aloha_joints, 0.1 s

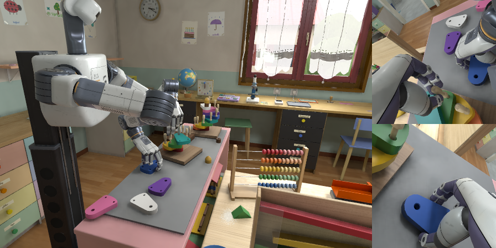R joints 82 7 -122 127 49 -104 159, 336 -42 824, 0 0 -100, 86 -51 0, 60, tips 15 9 125, 23 85 126, 7 83 126, -10 40 66, -22 39 59. L joints 44 39 -48 125 72 -76 -8, 411 51 951, 0 -6 -100, -25 97 -6, 7, tips 15 -36 124, 25 -59 126, 6 -55 124, -10 -43 56, -22 -42 51. Torso joints 696. Base. Camera 513 -939 1322, -3 95 -32, 100 3 1
[0.769, 0.687, -0.830, 2.184, 1.253, -1.321, -0.132, 0.07, 0.015, -0.036, 0.124, 0.025, -0.059, 0.126, 0.006, -0.055, 0.124, -0.010, -0.043, 0.056, -0.022, -0.042, 0.051, 1.428, 0.119, -2.129, 2.216, 0.851, -1.823, 2.776, 0.62, 0.015, 0.009, 0.125, 0.023, 0.085, 0.126, 0.007, 0.083, 0.126, -0.010, 0.040, 0.066, -0.022, 0.039, 0.059, 0.696, 0.000, 0.000, 0.000]

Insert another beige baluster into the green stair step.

[0.797, 0.681, -0.820, 2.189, 1.273, -1.344, -0.112, 0.23, 0.015, -0.028, 0.124, 0.025, -0.067, 0.125, 0.006, -0.066, 0.124, -0.010, -0.041, 0.059, -0.022, -0.040, 0.053, 1.429, 0.119, -2.131, 2.218, 0.848, -1.820, 2.773, 0.55, 0.015, 0.012, 0.125, 0.023, 0.083, 0.126, 0.007, 0.078, 0.126, -0.010, 0.040, 0.066, -0.022, 0.039, 0.059, 0.696, 0.000, 0.000, 0.000]
